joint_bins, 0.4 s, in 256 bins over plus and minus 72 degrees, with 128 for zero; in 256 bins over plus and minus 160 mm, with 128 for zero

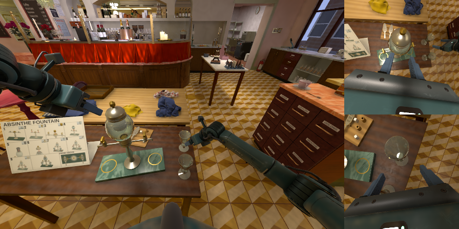R joints 42 30 -52 88 -138 64 13, 577 -126 918, 47 27 -84, 50 -87 0, 94. L joints 61 61 -27 130 -103 101 39, 430 258 1227, 57 -15 -81, -26 -97 0, 40. Torso joints 495. Base. Head 0 36. Camera 117 0 1439, 81 0 -59, 0 -100 0

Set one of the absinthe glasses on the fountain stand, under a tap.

128 124 126 120 127 124 126 219 128 128 128 128 128 128 128 93 128 128 128 128 128 128
